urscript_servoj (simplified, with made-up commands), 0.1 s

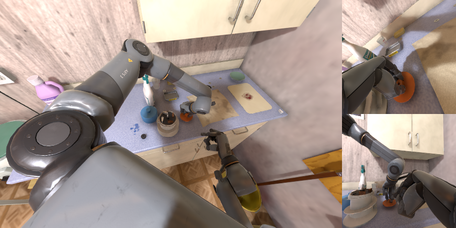R joints -18 34 -44 124 -13 -3 62, 404 18 139, 26 79 -55, 82 12 56, 0, tips 24 44 80, 23 47 124, 6 44 75, -13 40 67. L joints 85 40 -108 83 -115 78 -47, 550 166 38, -1 0 -100, -45 -89 1, 14, tips 17 -29 123, 24 -58 124, 6 -61 124, -14 -43 56. Torso joints 780. Base. Head 30 54. Camera 114 36 645, 51 29 -81, 50 -87 0
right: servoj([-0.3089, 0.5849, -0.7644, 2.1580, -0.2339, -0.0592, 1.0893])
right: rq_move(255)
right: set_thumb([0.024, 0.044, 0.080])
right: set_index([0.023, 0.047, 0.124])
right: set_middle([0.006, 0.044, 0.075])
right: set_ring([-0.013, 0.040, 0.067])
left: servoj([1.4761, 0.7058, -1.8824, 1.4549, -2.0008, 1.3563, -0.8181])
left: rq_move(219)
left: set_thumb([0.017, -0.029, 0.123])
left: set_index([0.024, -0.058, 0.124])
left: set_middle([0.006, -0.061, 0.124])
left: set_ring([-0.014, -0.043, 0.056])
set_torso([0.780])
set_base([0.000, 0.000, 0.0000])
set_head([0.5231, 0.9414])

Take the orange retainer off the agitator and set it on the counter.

right: servoj([-0.3089, 0.5852, -0.7643, 2.1576, -0.2336, -0.0582, 1.0894])
right: set_index([0.024, 0.048, 0.124])
right: set_middle([0.006, 0.043, 0.075])
left: servoj([1.4539, 0.6885, -1.8875, 1.4312, -2.0150, 1.3403, -0.8065])
left: rq_move(254)
left: set_thumb([0.018, -0.040, 0.120])
left: set_index([0.024, -0.054, 0.122])
left: set_middle([0.006, -0.054, 0.121])
left: set_ring([-0.013, -0.042, 0.057])
set_base([0.000, 0.000, 0.0001])
